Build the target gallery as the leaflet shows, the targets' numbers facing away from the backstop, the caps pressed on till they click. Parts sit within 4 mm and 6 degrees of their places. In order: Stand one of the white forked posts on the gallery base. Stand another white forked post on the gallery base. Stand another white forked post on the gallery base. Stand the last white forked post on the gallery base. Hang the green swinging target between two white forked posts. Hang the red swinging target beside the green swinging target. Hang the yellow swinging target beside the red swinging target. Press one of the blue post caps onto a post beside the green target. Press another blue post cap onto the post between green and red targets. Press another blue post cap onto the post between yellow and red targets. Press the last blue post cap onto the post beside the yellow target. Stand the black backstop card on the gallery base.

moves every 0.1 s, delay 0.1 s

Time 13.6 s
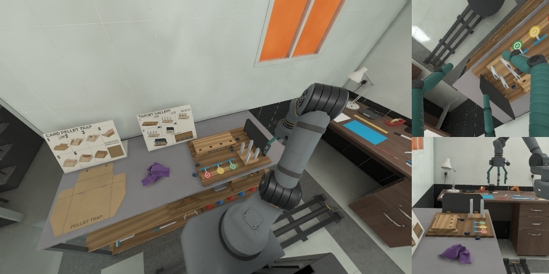C547 R599661376500600500406500467128e576553334

hold
B500496500
B500486500
B500473500
B501461499
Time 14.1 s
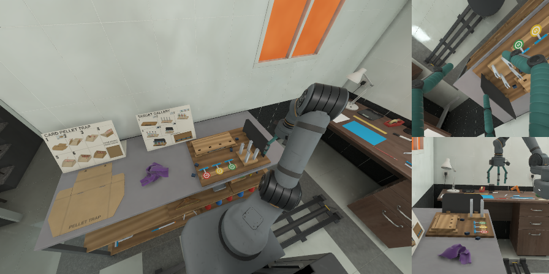C547 R599661376501600500406501467128e576553334

B501450499
B500443500
B501439500
B502438499
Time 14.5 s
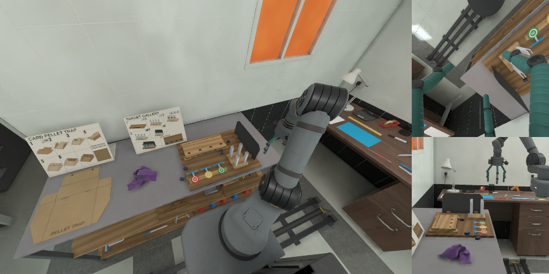C547 R599661376500600500406500467128e572553332

B501439499
B500445499
B501453500
B501464500
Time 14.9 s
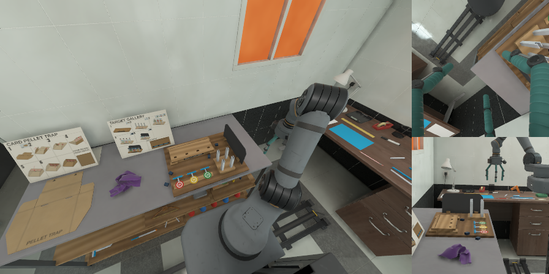C547 R598662376500600500406500467128e572553332

B500476500
B500489500
hold
hold
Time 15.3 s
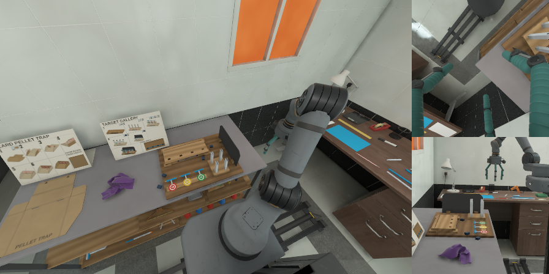C547 R598661376500600500406500467128e575553333

hold
hold
hold
hold
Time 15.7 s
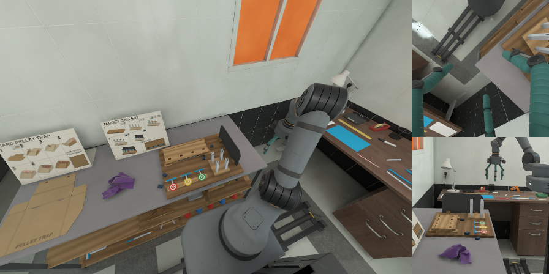C547 R598661376500600500406500467128e575553334

hold
R478505504500489500460
R456510508500478500460
R441512511500471500460
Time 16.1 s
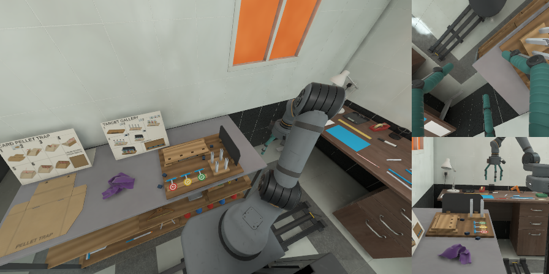C547 R589663378500600500412500452122e570553336

R436512512500469500460
R436512512500468500460
R437512511500468500460
R436511511500468501460
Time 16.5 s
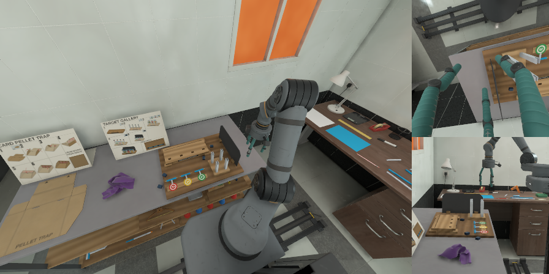C547 R565668382501600500440500420092e560552340

R435511512500468501460
R436510512500469501460
R436510512500469501464
R437511512500469501500
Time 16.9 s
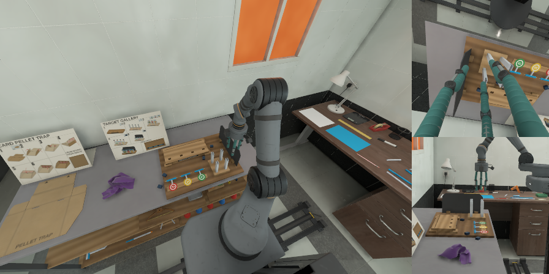C547 R537673388500600500484500401055e544555348

R438513511500469500500
R448517509501472500500
R460520507501477501500
R480517504500487501500
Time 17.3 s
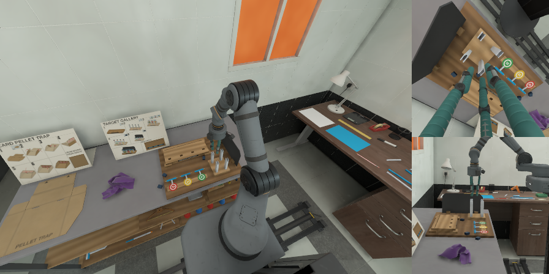C547 R513680392501600499528499404033e527560355

R496511502
R501505501
R501502500501501501500
hold
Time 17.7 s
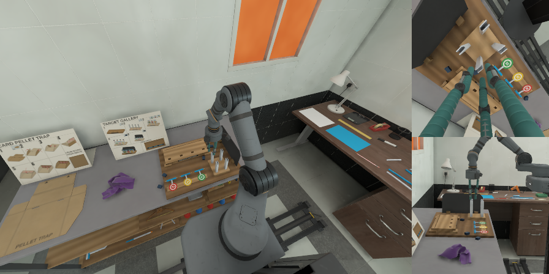C547 R509684393501600499535499406033e522564359

hold
R501503501
R501509502
R501518502
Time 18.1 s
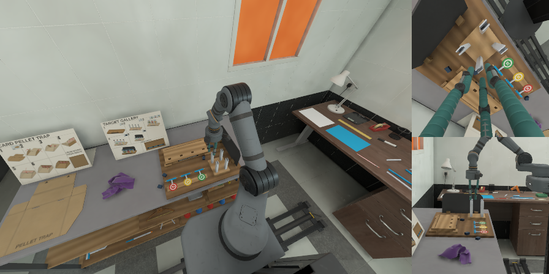C547 R509686393500600500535500406033e522565360

R500524501
R500523501
R500516500
R500507500
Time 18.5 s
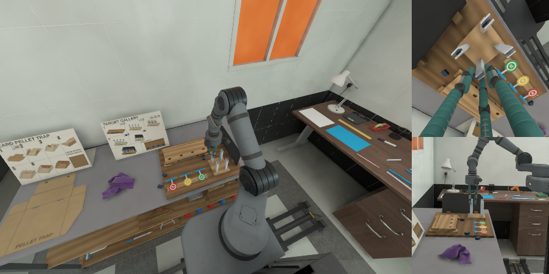C547 R509694394500600500535500406033e521571363

hold
R500500500
R500500500500500500467
hold
R500500500
hold
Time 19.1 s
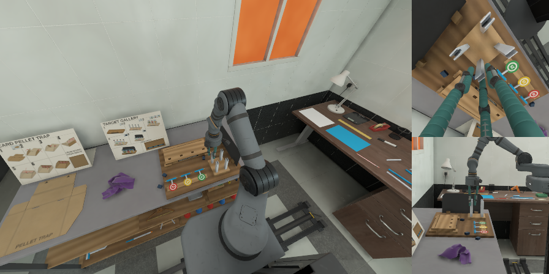C547 R509695394500600500535500406033e521572364

hold
hold
hold
hold
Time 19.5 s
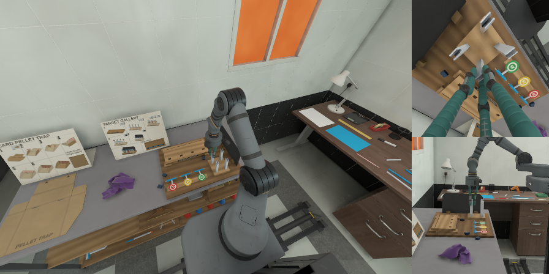C547 R509695394500600500535500406018e521572364

hold
hold
hold
hold
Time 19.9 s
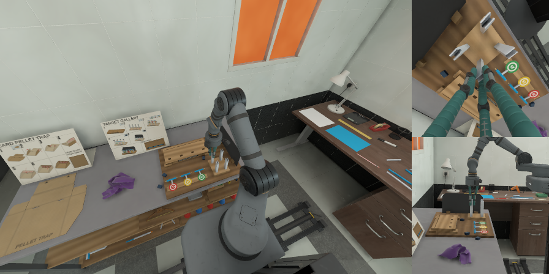C547 R509696394500600500535500406017e521572364

R498482500500503500500
R492465500500507500500
R472465501500518500500
R450475503500529500500
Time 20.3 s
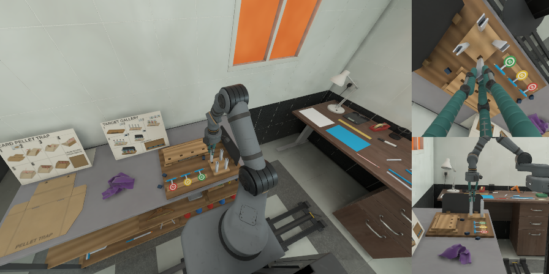C547 R503684394499600501521501402017e518565360

R437485505499534500500
R433491506499535500500e459508499
R434495505500535500500e458513500
R435497504501535501500
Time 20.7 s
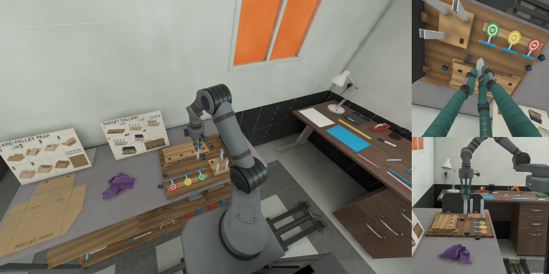C547 R477679396501600499470500405017e501568359

R435500504501535501500
R435503505501535501500
R434505505501535500500
R436507505501534500500
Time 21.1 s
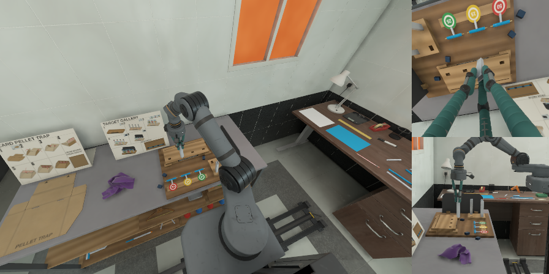C547 R448680398501600499426500433017e481577360

R444512504501531501500
R456516504501526501500
R476514503501515501500
R493509502
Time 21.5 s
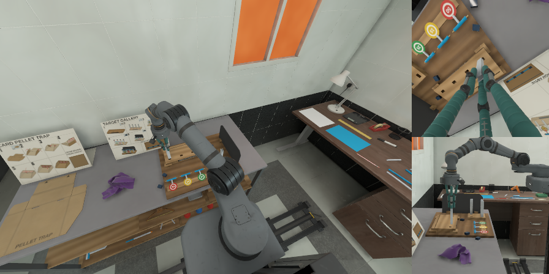C547 R429686399501600499406501465017e466590360

R501504502
hold
hold
R499500500500500500500
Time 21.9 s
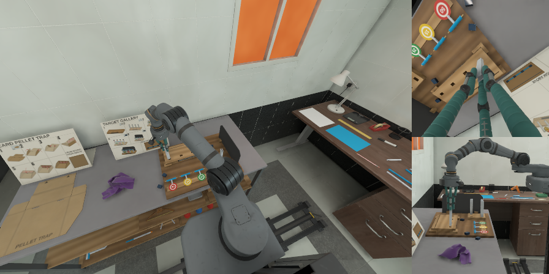C547 R429687400500600500406500465017e466590360

R500500500
R501502501
R501505503
R500507502
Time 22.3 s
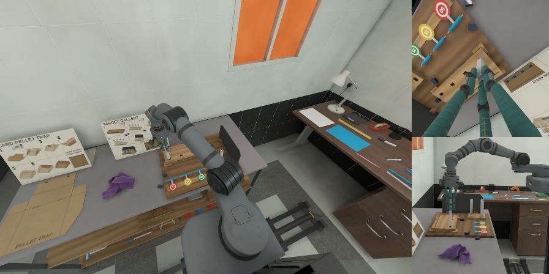C547 R429688400500600500406500465017e466590360

R500509501
R500512500
R500514500500501500500
R500513500
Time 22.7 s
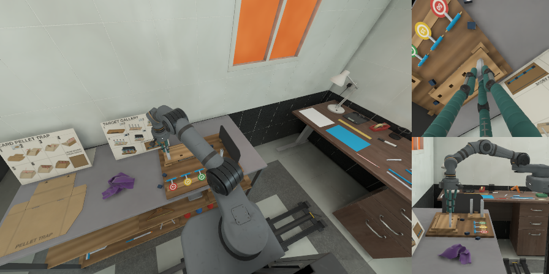C547 R429693401500600500406500466017e465594361

R500509500500500500500
R500503500
hold
hold
